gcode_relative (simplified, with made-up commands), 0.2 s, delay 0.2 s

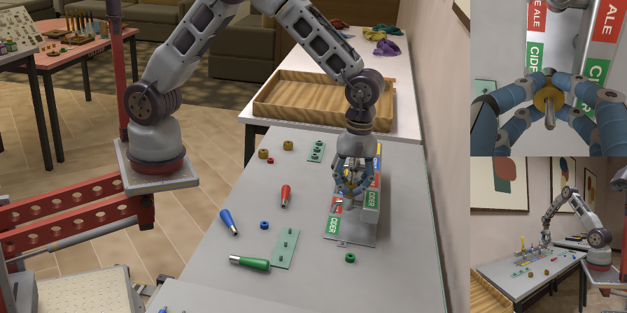R 722 -402 128, 0 0 -100, 89 -46 0, 4, tips 19 -9 145, 18 11 146, -18 11 145, -18 -10 146. Base. Camera 130 -1254 700, 29 85 -45, 95 -31 2

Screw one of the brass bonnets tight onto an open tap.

G91 G1 X-0.6 Y0.5 Z-0.1 A0.2 B-0.5 C-23.7 S0.0
